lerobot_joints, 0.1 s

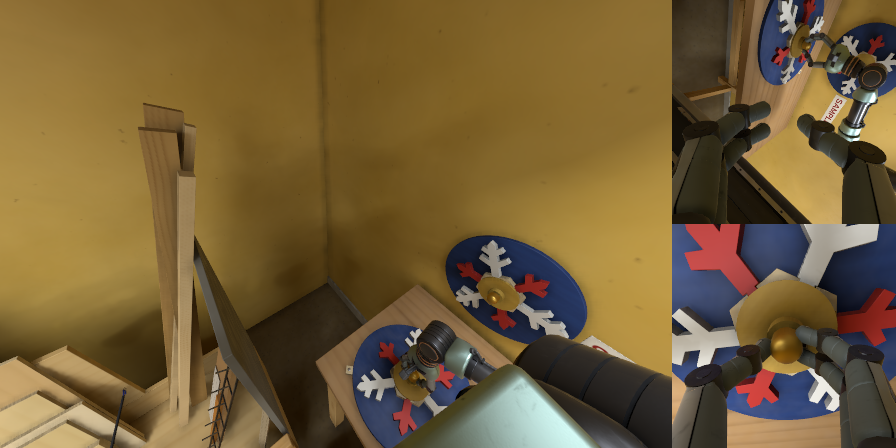R joints -35 35 116 28 -77 10, 238 -357 905, 0 0 -100, 100 9 0, 19, tips 0 -18 145, 12 19 146, -12 18 146. L joints -49 -1 141 -123 94 -69, 154 36 1089, -4 -85 -53, 34 -51 79, 25, tips 0 21 145, 12 -20 147, -12 -20 147. Torso joints 917. Base. Head -26 39. Camera 127 -39 1690, 70 -34 -63, -44 -90 0
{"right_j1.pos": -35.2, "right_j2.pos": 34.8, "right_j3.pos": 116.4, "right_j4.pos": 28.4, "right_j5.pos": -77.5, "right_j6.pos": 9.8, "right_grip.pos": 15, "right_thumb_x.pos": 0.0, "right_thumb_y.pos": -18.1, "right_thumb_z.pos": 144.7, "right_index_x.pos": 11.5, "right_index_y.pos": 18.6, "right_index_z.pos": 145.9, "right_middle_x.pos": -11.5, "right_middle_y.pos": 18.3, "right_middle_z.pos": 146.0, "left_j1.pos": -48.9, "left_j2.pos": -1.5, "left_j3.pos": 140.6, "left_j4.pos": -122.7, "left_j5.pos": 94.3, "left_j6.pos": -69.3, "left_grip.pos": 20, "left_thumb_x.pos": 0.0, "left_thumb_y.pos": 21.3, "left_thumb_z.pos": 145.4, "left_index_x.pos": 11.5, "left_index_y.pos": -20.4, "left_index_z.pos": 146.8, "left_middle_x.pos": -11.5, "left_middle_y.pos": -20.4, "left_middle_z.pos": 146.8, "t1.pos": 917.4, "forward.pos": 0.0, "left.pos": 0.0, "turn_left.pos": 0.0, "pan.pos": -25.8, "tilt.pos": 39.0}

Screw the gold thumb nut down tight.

{"right_j1.pos": -35.2, "right_j2.pos": 35.0, "right_j3.pos": 116.4, "right_j4.pos": 28.7, "right_j5.pos": -77.6, "right_j6.pos": 36.3, "right_grip.pos": 4, "right_thumb_x.pos": 0.0, "right_thumb_y.pos": 6.3, "right_thumb_z.pos": 132.9, "right_index_x.pos": 11.5, "right_index_y.pos": -0.7, "right_index_z.pos": 138.0, "right_middle_x.pos": -11.5, "right_middle_y.pos": -1.8, "right_middle_z.pos": 138.2, "left_j1.pos": -48.9, "left_j2.pos": -1.5, "left_j3.pos": 140.5, "left_j4.pos": -122.7, "left_j5.pos": 94.3, "left_j6.pos": -69.4, "left_grip.pos": 20, "left_thumb_x.pos": 0.0, "left_thumb_y.pos": 21.2, "left_thumb_z.pos": 145.7, "left_index_x.pos": 11.5, "left_index_y.pos": -20.8, "left_index_z.pos": 146.9, "left_middle_x.pos": -11.5, "left_middle_y.pos": -20.8, "left_middle_z.pos": 146.9, "t1.pos": 917.5, "forward.pos": 0.0, "left.pos": 0.0, "turn_left.pos": 0.0, "pan.pos": -25.6, "tilt.pos": 39.0}
